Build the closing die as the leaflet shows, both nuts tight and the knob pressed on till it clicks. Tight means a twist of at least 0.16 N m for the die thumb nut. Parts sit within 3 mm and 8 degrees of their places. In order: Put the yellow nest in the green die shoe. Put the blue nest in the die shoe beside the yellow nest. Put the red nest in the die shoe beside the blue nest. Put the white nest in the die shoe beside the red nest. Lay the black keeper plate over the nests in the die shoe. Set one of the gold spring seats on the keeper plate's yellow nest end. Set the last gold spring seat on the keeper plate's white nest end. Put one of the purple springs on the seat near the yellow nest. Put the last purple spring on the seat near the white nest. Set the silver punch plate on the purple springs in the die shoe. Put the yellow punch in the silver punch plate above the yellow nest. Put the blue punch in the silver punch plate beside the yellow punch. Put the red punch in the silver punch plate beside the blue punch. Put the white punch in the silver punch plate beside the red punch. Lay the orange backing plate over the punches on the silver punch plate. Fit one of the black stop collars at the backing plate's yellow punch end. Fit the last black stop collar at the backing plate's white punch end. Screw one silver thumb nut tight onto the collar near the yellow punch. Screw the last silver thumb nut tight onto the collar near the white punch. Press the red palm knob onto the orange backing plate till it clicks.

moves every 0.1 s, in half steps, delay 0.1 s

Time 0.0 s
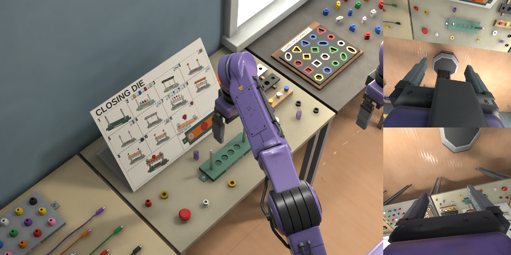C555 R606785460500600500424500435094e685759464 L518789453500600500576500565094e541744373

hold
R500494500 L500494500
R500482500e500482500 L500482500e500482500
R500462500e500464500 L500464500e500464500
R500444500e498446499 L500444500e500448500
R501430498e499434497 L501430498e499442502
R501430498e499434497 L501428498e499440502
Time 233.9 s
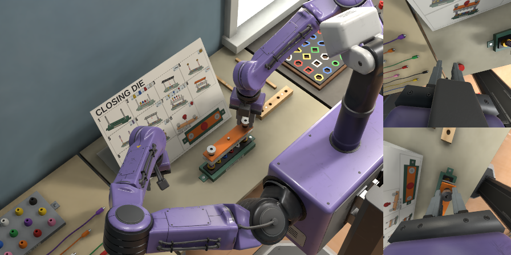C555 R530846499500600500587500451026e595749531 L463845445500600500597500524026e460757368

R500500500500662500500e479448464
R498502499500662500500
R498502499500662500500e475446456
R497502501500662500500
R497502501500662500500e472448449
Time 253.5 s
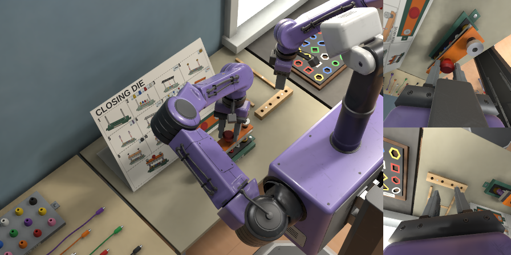C555 R561845538499600500472500404036e629742531 L517846486492597475596501472035e482756435

L498536499
hold
hold
hold
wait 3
L497520501
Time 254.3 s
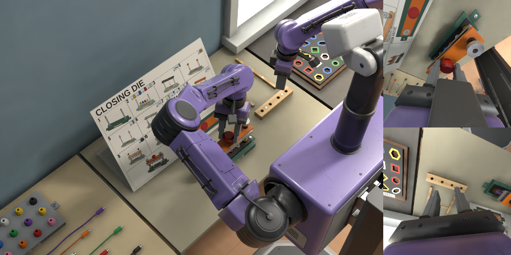C555 R561845538499600501472500404036e629742531 L517847486492597475596501472035e482757435

L497508501
L497498501
L497490501
hold
L500492500
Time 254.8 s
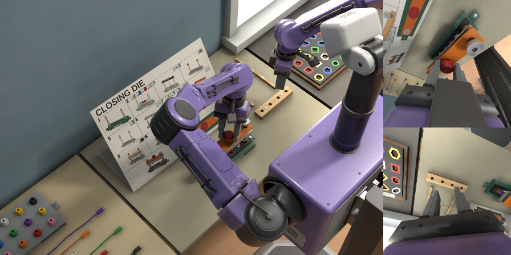C555 R561846538499600500472500404036e630742531 L517846486493597475596500472035e482755435

hold
hold
hold
L499498502
hold
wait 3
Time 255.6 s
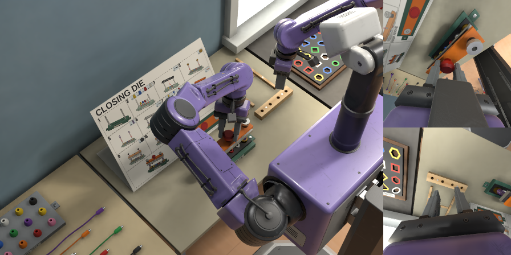C555 R561845538499600500472500404036e629742531 L517845486493597475596500472035e482755435

L499502502500500500521
hold
hold
hold
L499498497
L499488497
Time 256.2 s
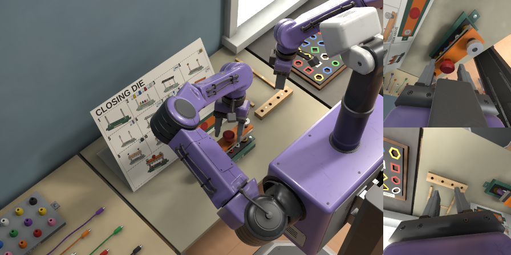C555 R561845538499600500472500404036e629742531 L517846486493597475596500472056e482755435

L499472497e495488491
L500444500e497474486
L495418496e495460476
L481410479
L461414455
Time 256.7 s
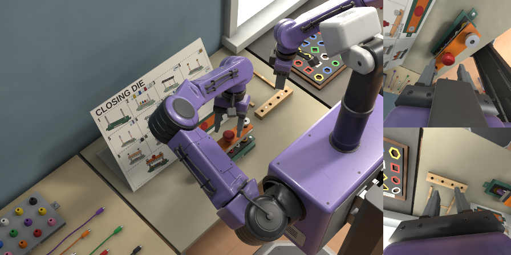C555 R561846538499600500472500404036e629742531 L516835485493597475596500472056e481750431

L434436425e450454410
L415458404e436468391
L407480394e433484383
L410492397e440494384
L428498416
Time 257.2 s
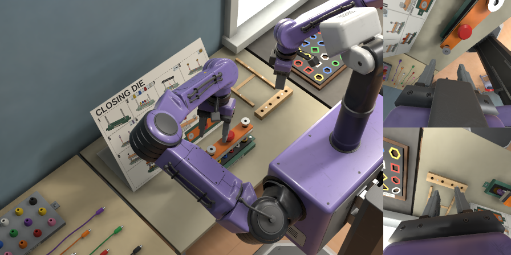C555 R561845538499600500472500404036e629742531 L502827469493597476596500472056e471744412

L448500440
L470500465
hold
hold
hold
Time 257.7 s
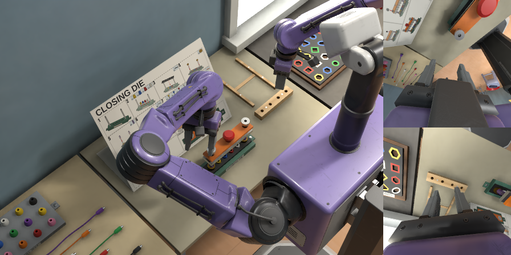C555 R561845538499600500472500404036e629742531 L495827462493597475596500472056e467744404

hold
hold
hold
hold
hold
